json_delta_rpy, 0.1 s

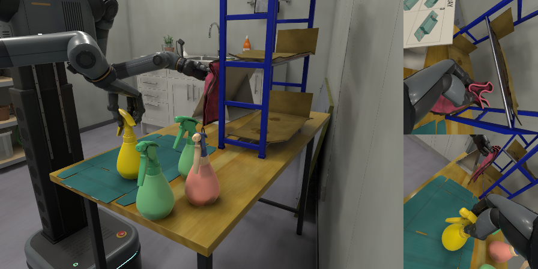R 489 -44 176, -2 0 -100, 9 100 0, 11, tips 17 31 124, 25 59 125, 6 59 125, -13 56 121. L 465 429 267, 96 -29 -1, -25 -84 47, 1, tips 12 -32 122, 24 -48 124, 6 -51 126, -12 -45 120. Base. Camera 1148 -534 413, -58 75 -34, 79 61 -1

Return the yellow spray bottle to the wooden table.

{"right": {"position": {"x": -0.2, "y": -0.4, "z": 20.4}, "grip": 0.00}, "left": {"grip": 0.00}}
